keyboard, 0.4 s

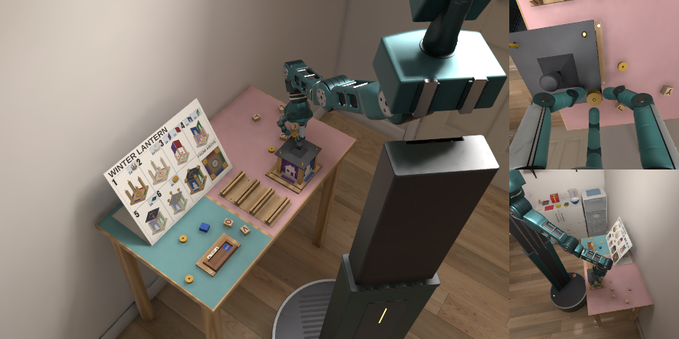R 161 1329 1241, -1 100 2, -28 -3 96, 33, tips 0 -25 152, 21 12 152, -21 12 152. Base. Camera 1469, 1 78 63, 100 -1 0

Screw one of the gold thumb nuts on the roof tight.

> a1 f1 q20
